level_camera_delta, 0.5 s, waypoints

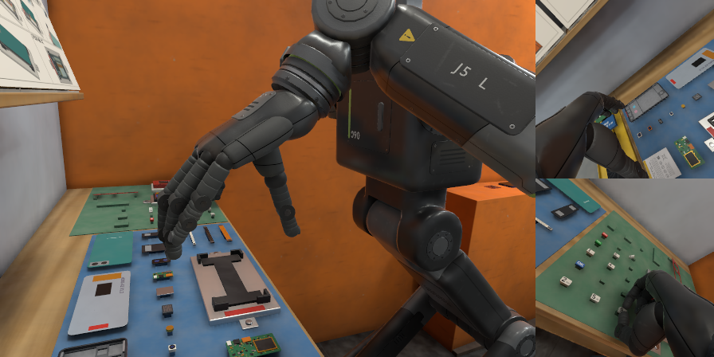R -171 304 972, -5 100 -2, -96 -5 -28, 0, tips 18 36 106, 19 56 108, 7 44 66, -10 40 58, -21 40 53. L -28 129 324, 0 100 0, 95 0 30, 96, tips 15 12 123, 21 -106 124, 4 -106 125, -13 -107 122, -28 -104 102. Base. Camera 316, 1 23 97, 100 -3 0

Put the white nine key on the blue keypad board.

R468466542511501493500t501505498i501496498m500501497r500501499l500501499 L500500500 B500500500
